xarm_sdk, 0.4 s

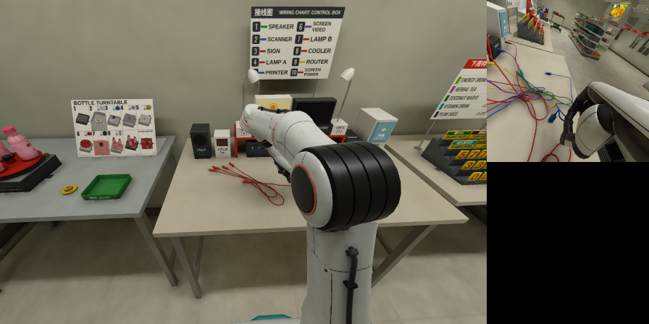R 592 -68 118, 17 -11 -98, -50 -87 1, 0, tips 24 58 155, 27 73 157, 9 64 89, -15 61 79, -31 59 72. Base. Head -3 37. Camera 28 152 622, 80 -4 -60, -5 -100 0
arm.set_servo_cartesian([592.2, -67.5, 118.4, 179.6, -11.8, -29.7])
arm.set_gripper_position(0)
arm.move_thumb(24.3, 57.6, 154.6)
arm.move_index(26.8, 73.1, 156.6)
arm.move_middle(9.5, 64.4, 88.6)
arm.move_ring(-14.6, 61.1, 79.3)
arm.move_little(-31.2, 59.4, 72.3)
base.move(0.0, 0.0, 0.0)
head.move(-2.9, 36.9)

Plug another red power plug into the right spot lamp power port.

arm.set_servo_cartesian([590.9, -62.6, 101.1, 179.9, -11.5, -29.7])
arm.move_thumb(26.6, 69.6, 148.0)
arm.move_index(29.0, 61.4, 150.4)
arm.move_middle(9.4, 63.8, 88.9)
arm.move_ring(-14.6, 61.2, 79.1)
arm.move_little(-30.2, 58.9, 72.8)
base.move(0.2, 0.0, 0.0)
